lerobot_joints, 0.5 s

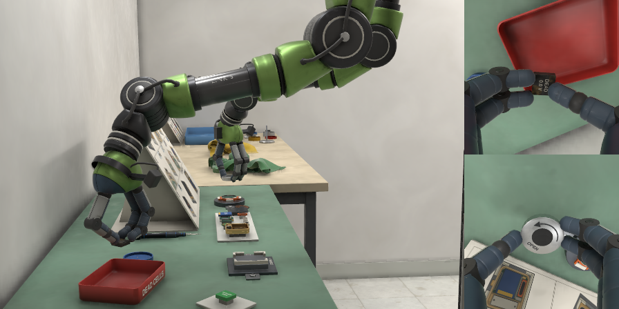R joints -5 4 74 -30 -49 -130, 531 -221 60, -2 1 -100, -86 51 2, 39, tips 0 -29 145, 12 27 146, -12 27 147. L joints 23 7 72 -37 -57 -115, 477 450 68, 0 0 -100, 28 96 0, 12, tips 0 15 129, 12 -14 130, -12 -14 131. Torso joints 843. Base. Camera -28 1290 356, 34 -93 -15, -94 -34 -2
{"right_j1.pos": -5.2, "right_j2.pos": 4.2, "right_j3.pos": 73.8, "right_j4.pos": -29.7, "right_j5.pos": -48.6, "right_j6.pos": -130.2, "right_grip.pos": 31, "right_thumb_x.pos": 0.0, "right_thumb_y.pos": -28.7, "right_thumb_z.pos": 145.2, "right_index_x.pos": 11.5, "right_index_y.pos": 26.8, "right_index_z.pos": 146.1, "right_middle_x.pos": -11.5, "right_middle_y.pos": 27.3, "right_middle_z.pos": 146.6, "left_j1.pos": 23.3, "left_j2.pos": 6.7, "left_j3.pos": 71.8, "left_j4.pos": -36.7, "left_j5.pos": -56.5, "left_j6.pos": -114.7, "left_grip.pos": 10, "left_thumb_x.pos": 0.0, "left_thumb_y.pos": 14.8, "left_thumb_z.pos": 128.9, "left_index_x.pos": 11.5, "left_index_y.pos": -14.5, "left_index_z.pos": 130.5, "left_middle_x.pos": -11.5, "left_middle_y.pos": -14.5, "left_middle_z.pos": 130.6, "t1.pos": 842.8, "forward.pos": 0.0, "left.pos": 0.0, "turn_left.pos": 0.0}

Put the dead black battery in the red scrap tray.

{"right_j1.pos": -5.2, "right_j2.pos": 4.2, "right_j3.pos": 73.8, "right_j4.pos": -29.7, "right_j5.pos": -48.6, "right_j6.pos": -130.2, "right_grip.pos": 19, "right_thumb_x.pos": 0.0, "right_thumb_y.pos": -21.3, "right_thumb_z.pos": 143.9, "right_index_x.pos": 11.5, "right_index_y.pos": 20.9, "right_index_z.pos": 145.3, "right_middle_x.pos": -11.5, "right_middle_y.pos": 20.9, "right_middle_z.pos": 145.4, "left_j1.pos": 27.0, "left_j2.pos": 7.7, "left_j3.pos": 67.2, "left_j4.pos": -37.1, "left_j5.pos": -51.5, "left_j6.pos": -115.6, "left_grip.pos": 0, "left_thumb_x.pos": 0.0, "left_thumb_y.pos": 9.9, "left_thumb_z.pos": 126.5, "left_index_x.pos": 11.5, "left_index_y.pos": -11.3, "left_index_z.pos": 128.9, "left_middle_x.pos": -11.5, "left_middle_y.pos": -11.2, "left_middle_z.pos": 129.0, "t1.pos": 842.8, "forward.pos": 0.0, "left.pos": 0.0, "turn_left.pos": 0.0}
